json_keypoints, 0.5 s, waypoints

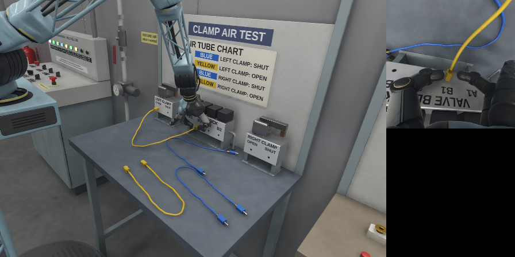R 736 -167 75, 35 8 -94, -20 98 0, 26, tips 0 -26 157, 30 121 160, 0 24 160, -30 124 158. Camera -48 -886 577, 66 62 -43, 70 -71 5
{"arm": {"points": [694.2, -175.6, 187.0, 740.4, -189.2, 74.7, 731.0, -144.0, 74.9], "thumb": [0.0, -25.7, 157.4], "index": [30.3, 121.2, 160.1], "middle": [0.0, 23.8, 160.0], "ring": [-30.3, 123.6, 157.7]}}

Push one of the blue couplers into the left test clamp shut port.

{"arm": {"points": [656.4, -216.9, 214.8, 700.7, -241.8, 103.1, 699.8, -189.9, 103.2], "thumb": [0.0, -28.2, 157.5], "index": [30.3, 125.6, 156.0], "middle": [0.0, 26.3, 160.0], "ring": [-30.3, 124.2, 157.0]}}
